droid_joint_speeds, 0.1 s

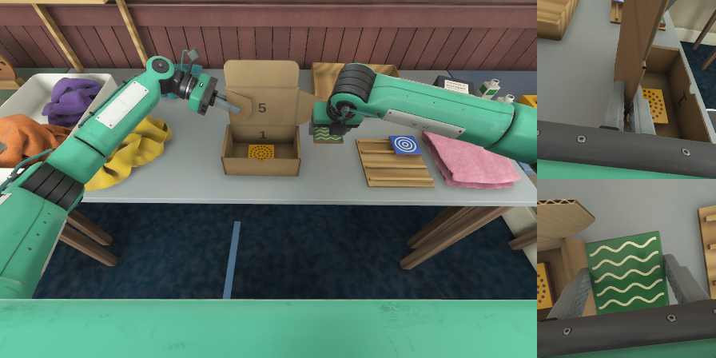R joints 78 41 -84 109 -123 82 -110, 633 -164 875, 43 -1 -90, -2 -100 0, 79. L joints 58 30 -51 70 119 -75 108, 694 91 904, -10 -91 -40, -99 11 1, 6. Torso joints 561. Base. Head 0 54. Camera 129 0 1342, 59 0 -81, 0 -100 0

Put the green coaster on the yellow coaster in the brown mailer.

[0.02, -0.59, -0.04, -0.10, -0.09, 0.25, 0.41, 0.35, 0.00, 0.00, 0.00, 0.00, 0.00, 0.00, 0.00, 1.00, 0.000, 0.000, 0.000, 0.00, 0.00, 0.00]
